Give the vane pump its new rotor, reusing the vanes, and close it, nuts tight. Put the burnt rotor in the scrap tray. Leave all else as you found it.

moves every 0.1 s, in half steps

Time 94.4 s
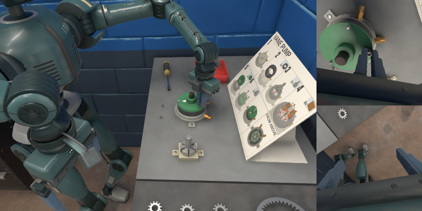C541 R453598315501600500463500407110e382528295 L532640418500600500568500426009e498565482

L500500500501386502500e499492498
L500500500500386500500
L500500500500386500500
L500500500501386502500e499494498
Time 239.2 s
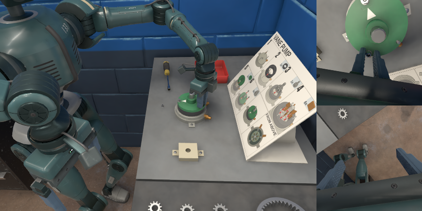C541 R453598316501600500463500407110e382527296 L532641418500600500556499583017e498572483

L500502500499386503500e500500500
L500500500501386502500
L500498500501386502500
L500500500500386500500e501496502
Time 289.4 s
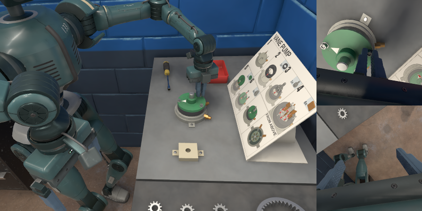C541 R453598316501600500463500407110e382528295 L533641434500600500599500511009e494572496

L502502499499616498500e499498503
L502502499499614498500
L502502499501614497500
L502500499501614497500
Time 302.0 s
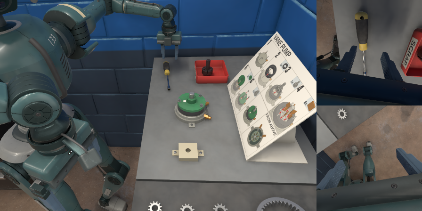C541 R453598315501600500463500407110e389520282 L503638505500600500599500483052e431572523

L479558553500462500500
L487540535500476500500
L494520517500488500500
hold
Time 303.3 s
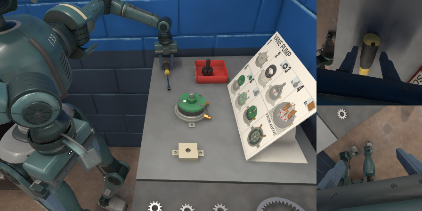C541 R453598315501600500463500407110e389520282 L499652513500600500600500502046e430571523

L499514498
L499514498e503508497
L500514500
L500514500
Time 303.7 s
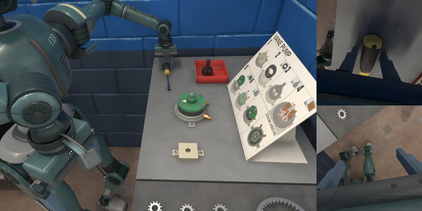C541 R453598315501600500463500407110e389520282 L499656513500600500600500502046e431572523

L500510500
hold
hold
L500500500500500500460
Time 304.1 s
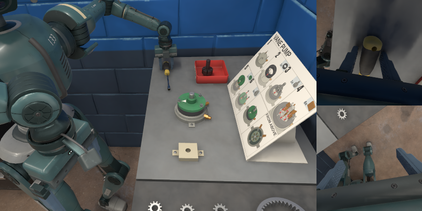C541 R453598315501600500463500407110e389520282 L499657513500600500600500502046e431572523

L500500500500500500460
L500500500500500500460
L500500500500500500465
hold
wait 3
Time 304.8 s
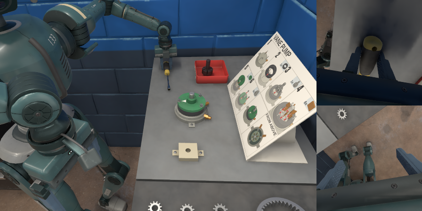C541 R453598315501600500463500407110e389520282 L499657513500600500600500502033e431572523

L502480493
L503458484502500499500
L504446482504498501500
L508444480510496503500
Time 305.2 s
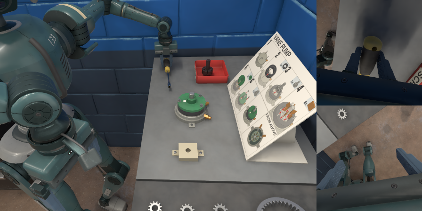C541 R453598315501600500463500407110e389520282 L500649510500600502600500502033e430572523

L518446468520494503500
L525446452529490504500
L532440435536486506500
L534436426538486505500
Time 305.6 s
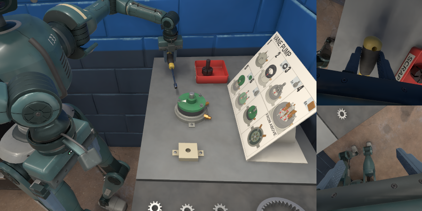C541 R453598315501600500463500407110e389520282 L505637500496597523599502510033e441571520

L531442429536488504500
L527454439529490502500
L518470457520492501500
L509482473511496500500
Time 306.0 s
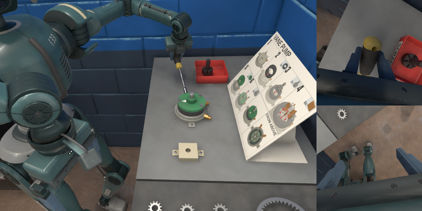C541 R453598315501600500463500407110e389520282 L511626487492589544598500518033e460572512

L505492479504498501500
L504496477
L504488477494500500500
L504476477489500498500
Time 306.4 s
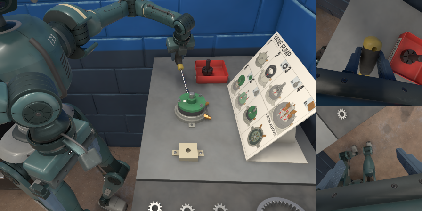C541 R453598315501600500463500407110e389520282 L512624482491589545598500519033e464571510

L505466473484500497500
L505460468482500496500
L507456461482500496500
L508456457480500497500
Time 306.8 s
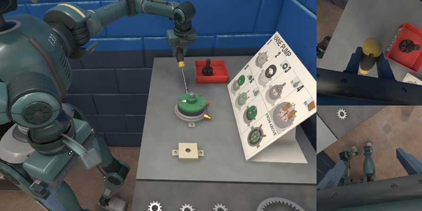C541 R453598315501600500463500407110e389520282 L514616476493594534598500519032e464570510

L510458447477502496500
L511460438475502496500e513484489
L512464434475500496500
L511468432473500497500
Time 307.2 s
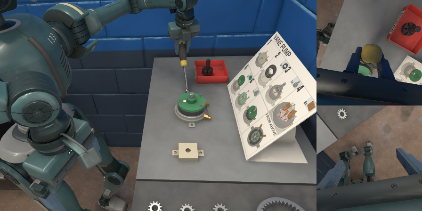C541 R453598315501600500463500407110e389519282 L516607463496598519598500519032e468567507

L512474434475500494500
L513480436477500496500
L511486438482500496500
L511490443484500497500
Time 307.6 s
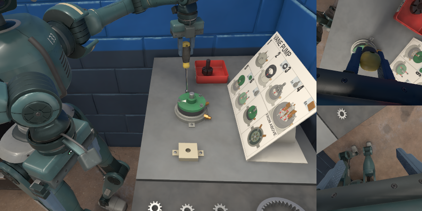C541 R453598315501600500463500407110e389519282 L519603449499600504598500519032e473566503

L508494452
L505498462
L504498477
hold
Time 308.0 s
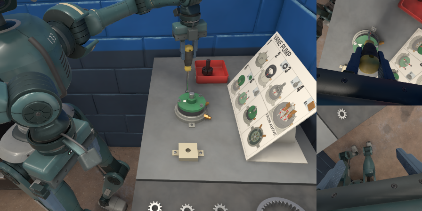C541 R453598315501600500463500407110e389519282 L520602442499600502598500519032e477566498

L501500497
hold
L500498500
L500490500
L501476502e495490504
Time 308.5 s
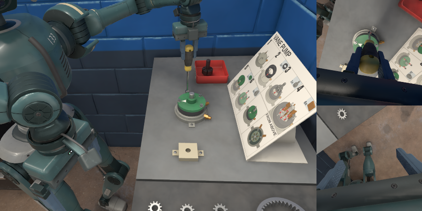C541 R453598315501600500463500407110e389519282 L520601441499600501598500519032e477566498

L499454504e496480501
L500440506
L506454504498488501500
L515478499497472503500
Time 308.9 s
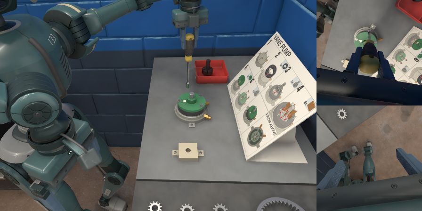C541 R453598315501600500463500407110e389520282 L521591442500600499597500523032e477562498

L526492495495448504500
L538498493494428507500
L546502492493412509500
L550502490491406512500
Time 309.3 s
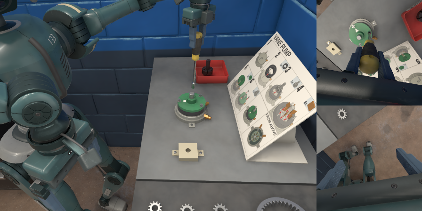C541 R453598315501600500463500407110e389520282 L529590441497600494573507568032e481561494

L544502492494416513500e515492477
L534500494497436510500
L519498495498460505500
L510500498499480503500
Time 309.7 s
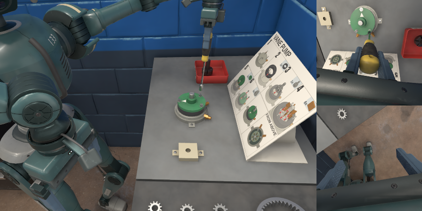C541 R453598315501600500463500407110e389520282 L536590439494599488531513594032e483560489

hold
L500500500
L499500498500500500500
hold
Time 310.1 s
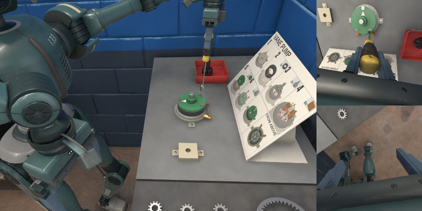C541 R453598315501600500463500407110e389520282 L537590439494599488527514595032e484560489

L498500501
L497508503500498500500
L495516504
L496518501500498500500
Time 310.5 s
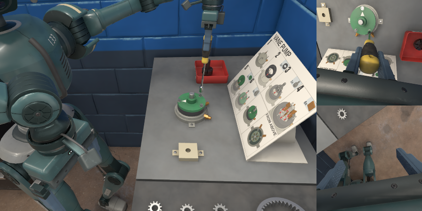C541 R453598315501600500463500407110e389520282 L536593440494599488526514596032e483561490

L498516501
L500516500
L500514500
hold
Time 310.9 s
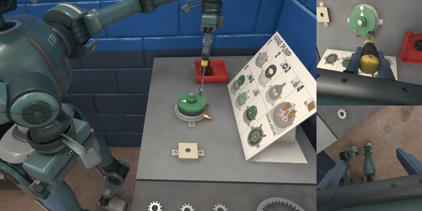C541 R453598315501600500463500407110e389520282 L536595440495599487526514596032e483562491

hold
hold
L499506496501502502500
L497504492500504500500
L495504491498506501500
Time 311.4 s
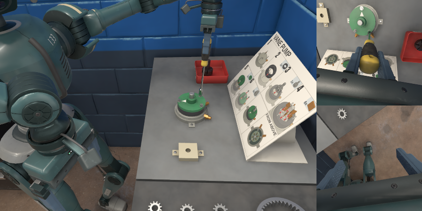C541 R453598315501600500463500407110e389520282 L536595439495599488528513595032e483562491

L497504491498510501500
L497504491497514499500
L497504491496516499500
L497506492496518499500
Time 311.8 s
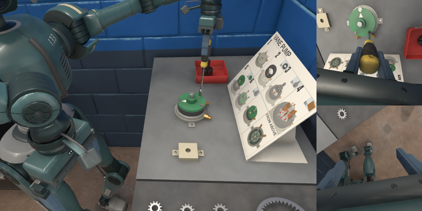C541 R453598315501600500463500407110e389520282 L535596438495599489538512592032e483563490

L497502492496520499500
L497500492496520499500
L497500491497520499500
L493500486502528495500
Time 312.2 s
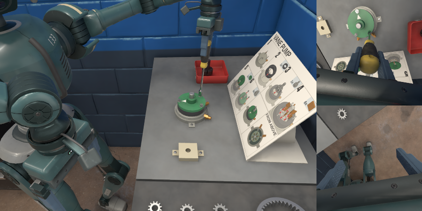C541 R453598315501600500463500407110e389520282 L535596437496600491551510585032e484563490

L491500482506540493500
L491500480510552492500e505488490
L489502483510562492500
L493502488505566496500
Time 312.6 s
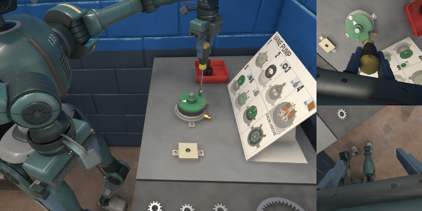C541 R453598315501600500463500407110e389520282 L533596433500600500581500559032e485561488

L499502496502568499500
L497502499500570500500
L497502499500572500500
L497502499500574500500
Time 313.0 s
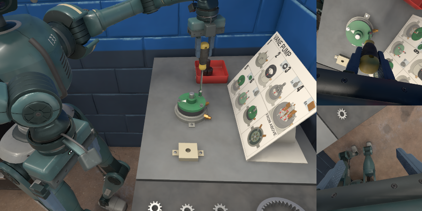C541 R453598315501600500463500407110e389520282 L533596433500600501599500512032e485562487

L497502499500568500500
L497502499498544501500
L497502499498520501500
hold
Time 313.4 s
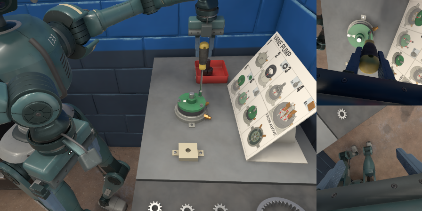C541 R453598315501600500463500407110e389520282 L533596433500600500599500489032e485562487

hold
L499502498500494500500e498492501
L499500498500484500500
L500492500498486501500
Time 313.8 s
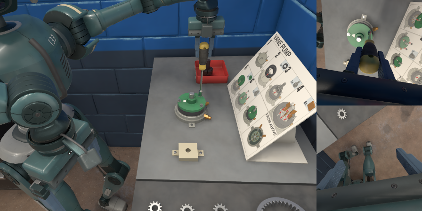C541 R453598315501600500463500407110e389520282 L532596433500600501600500495032e485561487

L500480500498492501500
L501470496498486501500
L503468490497472503500
L506480487496448506500
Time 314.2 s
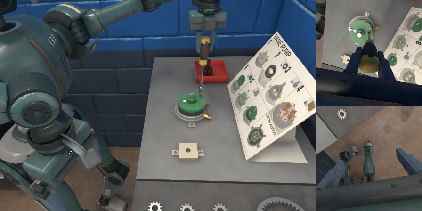C541 R453598315501600500463500407110e389520282 L533590432498600498599502512032e486559485

L510494479494426507500
L512502474495410508500
L513502472494400513500e508492482
L512500474494406513500
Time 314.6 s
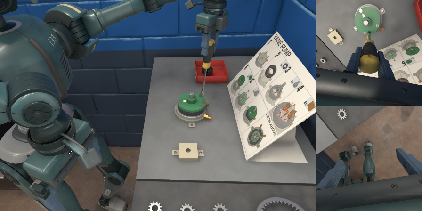C541 R453598315501600500463500407110e389520282 L536590426494599492568510573032e488559482

L510500479498422511500
L505500485499446509500
L503500490498468505500
L501500496499486503500
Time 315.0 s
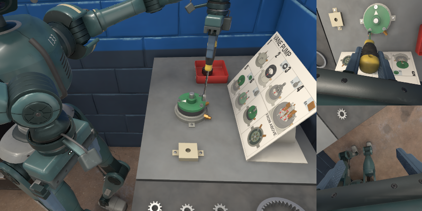C541 R453598315501600500463500407110e389520282 L537590423493599488537514592032e489559479

hold
hold
L497508503500498500500
L493514505500496500500
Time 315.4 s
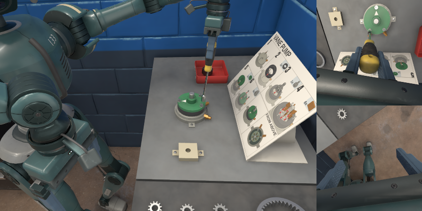C541 R453598315501600500463500407110e389520282 L536592424493599488535514593032e489559480

L495518504
L499516503
L498514501
L499512498
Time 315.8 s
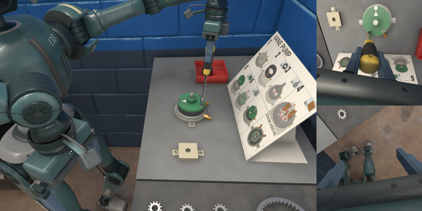C541 R453598315501600500463500407110e389520282 L536595424493599488535514593032e488561481

L499508496500502500500
L497506492500504500500
L497506491498506501500
L497506491498510501500
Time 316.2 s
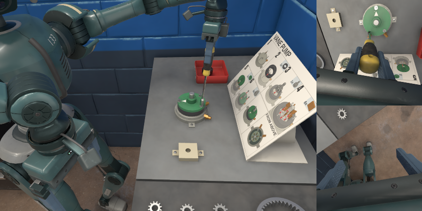C541 R453598315501600500463500407110e389520282 L535595423493599489538513592032e489561481

L495506493497514499500
L495506491497516499500
L497506492496518499500
L497508492496520499500
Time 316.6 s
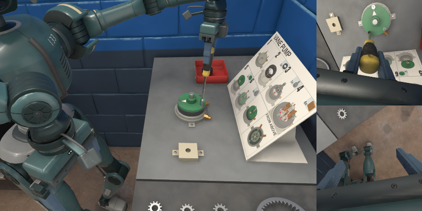C541 R453598315501600500463500407110e389520282 L535596422494599490550512586032e489561480

L497508492496518499500
L495500491497520499500
L493500488502528495500
L490500484506538493500e503490490
